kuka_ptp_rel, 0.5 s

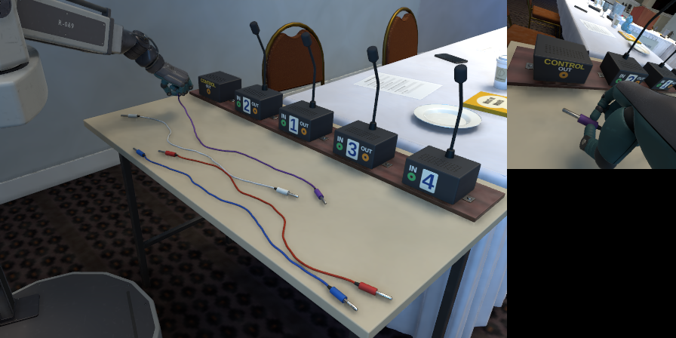R joints -44 68 30 -38 -43 88, 514 364 60, 7 24 -97, 96 -28 0, 0, tips 18 37 105, 19 56 103, 7 33 70, -8 29 64, -17 31 57. Torso joints 697. Base. Camera 244 -1013 549, 32 81 -49, 93 -37 -1

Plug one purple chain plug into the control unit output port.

PTP_REL {A1 -4.13, A2 1.12, A3 44.9, A4 -3.74, A5 -16.37, A6 20.98}
